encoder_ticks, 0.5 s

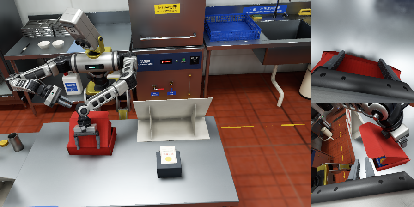R joints 78 61 -64 114 -57 66 -26, 395 -109 1020, 1 78 -62, 97 -16 -19, 16. L joints 97 5 -106 65 -97 69 60, 589 0 877, 37 2 -93, -4 -100 -4, 100. Torso joints 336. Base. Camera 1526 370 1867, -79 0 -61, 3 100 -5
2939,2744,1323,3344,1400,2797,1753,16,3151,2100,842,2784,946,2838,2736,100,336,0,0,2048

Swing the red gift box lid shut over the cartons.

3039,2618,1256,3333,1214,2809,1763,16,3128,2111,842,2787,955,2820,2747,100,335,0,0,2048
